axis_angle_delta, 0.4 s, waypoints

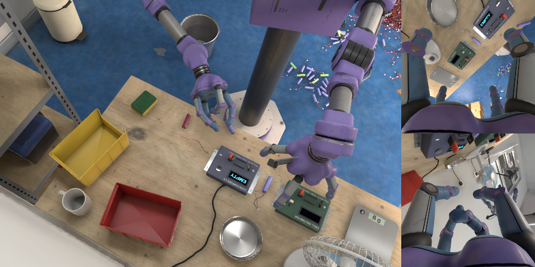R 548 -225 196, 86 48 -17, -1 35 94, 0, tips 0 -42 179, 30 0 179, 0 -26 114, -30 0 179. L 737 6 325, 0 0 -100, -44 -90 0, 195, tips 0 110 179, 110 0 179, 0 -110 179, -110 0 179. Camera 1072 -272 1261, -40 -1 -91, -15 99 5

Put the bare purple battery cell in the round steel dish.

right position: 0.0 -0.5 -0.8; rotation: -0.42 0.57 -0.70 1.6; thumb: 0.0 0.0 0.0; index: 0.0 0.0 0.1; middle: 0.0 0.0 0.0; ring: 0.0 0.0 0.1
left position: 0.0 0.0 0.0
